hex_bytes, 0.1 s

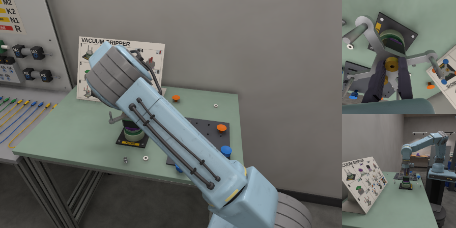R -170 514 681, -1 100 1, -51 -1 86, 22. Base. Camera 651, 1 62 78, 100 -2 0

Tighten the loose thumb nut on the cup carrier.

7DD7FE8008017FCAACD49800800800
